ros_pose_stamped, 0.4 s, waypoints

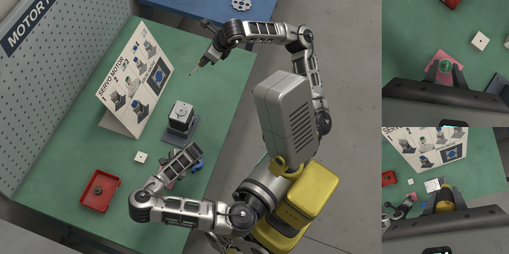R 486 -145 400, 41 7 -91, 23 -97 3, 33. L 402 177 55, 36 34 -87, 69 -73 0, 33. Base. Camera -2 580 1442, 29 -40 -87, -77 -64 4
right_pose: {position: {x: 0.4859, y: -0.1452, z: 0.3999}, orientation: {x: -0.970, y: -0.118, z: -0.214, w: 0.012}}
right_gripper: {position: 0.0334}
left_pose: {position: {x: 0.4020, y: 0.1770, z: 0.0546}, orientation: {x: -0.898, y: -0.357, z: -0.238, w: 0.097}}
left_gripper: {position: 0.0329}
base: {forward: 0.0000, left: 0.0000, turn_left: 0.000}

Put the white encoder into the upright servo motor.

right_pose: {position: {x: 0.4857, y: -0.1453, z: 0.4003}, orientation: {x: -0.970, y: -0.118, z: -0.214, w: 0.012}}
right_gripper: {position: 0.0234}
left_pose: {position: {x: 0.4354, y: 0.1348, z: 0.1325}, orientation: {x: -0.960, y: -0.143, z: -0.235, w: 0.057}}
left_gripper: {position: 0.0229}
base: {forward: -0.0002, left: 0.0000, turn_left: 0.000}
